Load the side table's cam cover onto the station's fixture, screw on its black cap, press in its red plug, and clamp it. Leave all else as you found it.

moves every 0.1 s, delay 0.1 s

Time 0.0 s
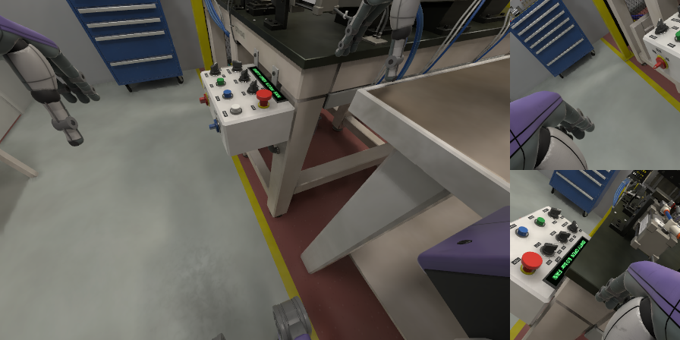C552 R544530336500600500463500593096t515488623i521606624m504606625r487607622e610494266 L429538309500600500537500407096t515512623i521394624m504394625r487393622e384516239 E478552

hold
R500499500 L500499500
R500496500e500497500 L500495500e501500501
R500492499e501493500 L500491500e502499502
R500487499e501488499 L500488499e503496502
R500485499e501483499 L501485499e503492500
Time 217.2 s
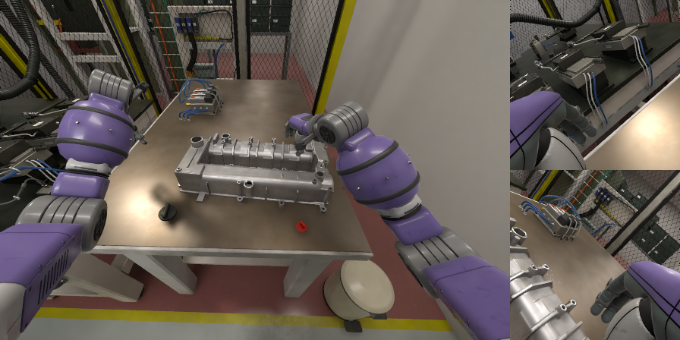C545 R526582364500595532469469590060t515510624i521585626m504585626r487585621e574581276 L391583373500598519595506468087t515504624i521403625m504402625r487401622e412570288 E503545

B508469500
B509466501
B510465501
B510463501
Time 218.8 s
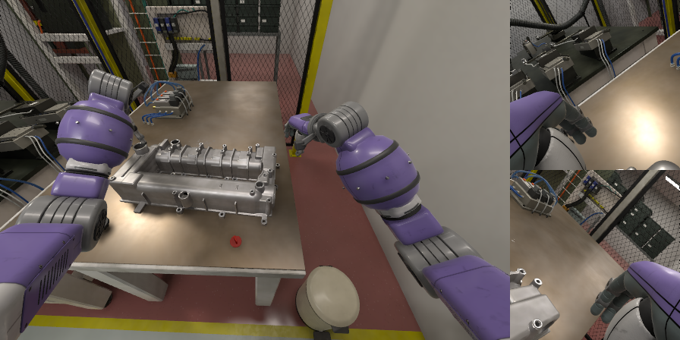C545 R526582364500595532469469590060t515510624i521585626m504585626r487585621e574580276 L391582373500598519595506468087t515504624i521403625m504402625r487401622e412570288 E503545

E501500
E514496
E540490
E568483
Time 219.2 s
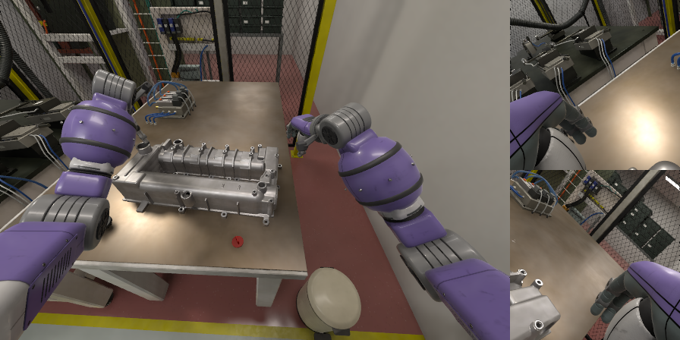C544 R530582363501595532472469591060t515510624i521585626m504585626r487585621e576581274 L394583376501598519594506465087t515504624i521403625m504402625r487401622e414570290 E504544

E584479
E576481
E551487
hold
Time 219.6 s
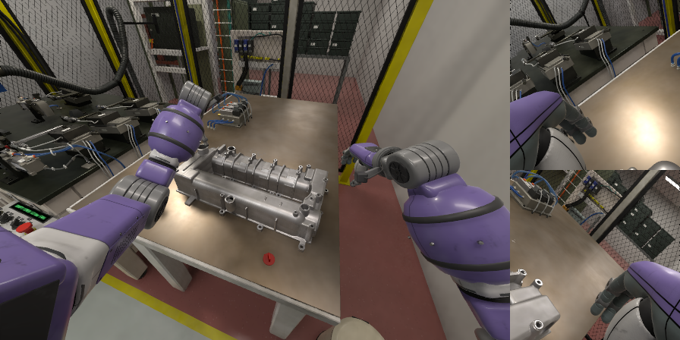C540 R570584345511595530501469595060t515510624i521585626m504585626r487585621e586582246 L445584399506598518578506438087t515504624i521403625m504402625r487401622e437572311 E522540

hold
hold
hold
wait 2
R498500499498496501500 L500500499499499501500
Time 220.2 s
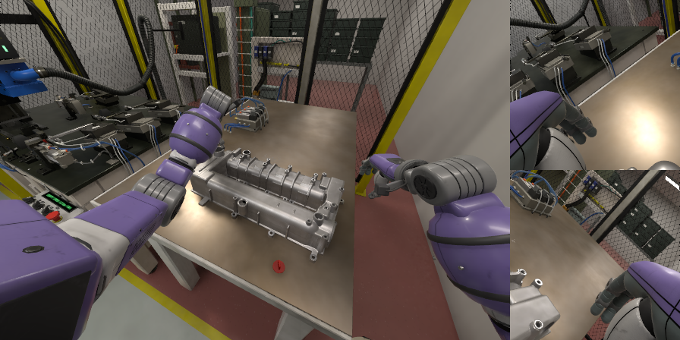C539 R576584340513595530507469595060t515510624i521585626m504585626r487585621e586583240 L455585401507598517575506434087t515504624i521403625m504402625r487401622e442572314 E526539

R495501499496492502500 L501500499497498501500
R493501499495488502500 L501500499496498502500
R491502499495486503500 L501500499496498502500
R490502498494484503500 L501501498496497503500
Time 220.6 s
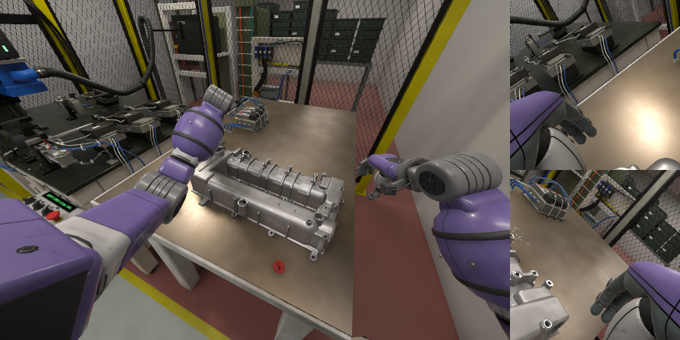C539 R574585340508596526498474596060t515510624i521585626m504585626r487585621e588581241 L455585401505599514576505435087t515504624i521403625m504402625r487401622e443571315 E526539

R490502498493484503500 L501501498495497503500
R490502498493484503500 L501500498495497503500
R489503499493483504500 L501500498495497502500
R489503499493483504500 L501500498495497502500
